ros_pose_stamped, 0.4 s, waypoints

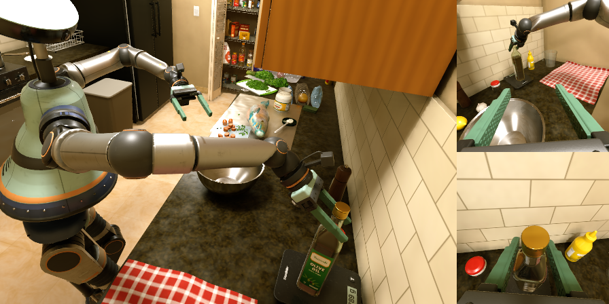R 539 -676 254, 45 -68 -58, -83 -55 0, 46. L 424 -150 303, -1 -97 -24, -100 2 0, 79. Camera 79 -895 715, 45 70 -56, 87 -49 8
right_pose: {position: {x: 0.5392, y: -0.6764, z: 0.2544}, orientation: {x: 0.783, y: -0.421, z: 0.406, w: 0.215}}
right_gripper: {position: 0.0461}
left_pose: {position: {x: 0.4239, y: -0.1497, z: 0.3030}, orientation: {x: 0.552, y: -0.562, z: 0.432, w: 0.438}}
left_gripper: {position: 0.0786}

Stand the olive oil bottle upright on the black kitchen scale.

right_pose: {position: {x: 0.5183, y: -0.6468, z: 0.2621}, orientation: {x: 0.783, y: -0.422, z: 0.405, w: 0.211}}
right_gripper: {position: 0.0642}
left_pose: {position: {x: 0.4239, y: -0.1496, z: 0.3031}, orientation: {x: 0.552, y: -0.562, z: 0.432, w: 0.438}}
